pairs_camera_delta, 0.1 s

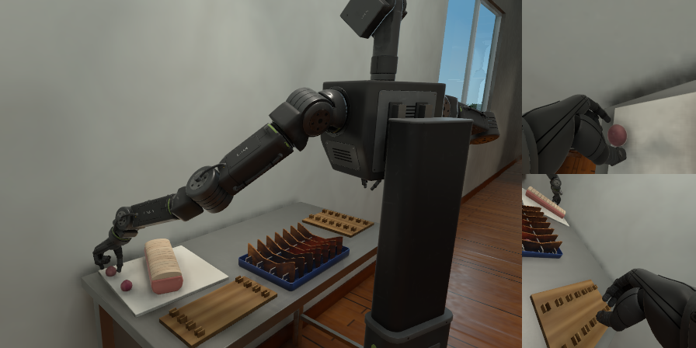R 462 54 1486, -26 92 29, -91 -33 23, 15, tips 13 26 105, 18 54 105, 4 53 105, -11 54 102, -24 55 91. L -467 289 1077, -1 97 22, 97 7 -23, 30, tips 12 -10 105, 12 -69 105, 5 -37 62, -9 -33 56, -18 -33 50. Base. Camera 572, 2 -97 -23

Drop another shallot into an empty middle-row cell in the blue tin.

R: grip=-1 thumb thumb_x=+0 thumb_y=+0 thumb_z=+0 middle middle_x=+0 middle_y=+0 middle_z=+0 ring ring_x=+0 ring_y=+0 ring_z=+0 little little_x=+0 little_y=+0 little_z=+0 | L: position x=+1 y=+6 z=+2 rotation rx=-0.1 ry=+0.0 rz=+0.1 grip=-1 thumb thumb_x=+0 thumb_y=+0 thumb_z=+0 index index_x=+0 index_y=+0 index_z=+0 middle middle_x=+0 middle_y=+0 middle_z=+0 ring ring_x=+0 ring_y=+0 ring_z=-1 little little_x=+0 little_y=+0 little_z=+0 | base forward=+0 left=+0 turn_left=+0.0
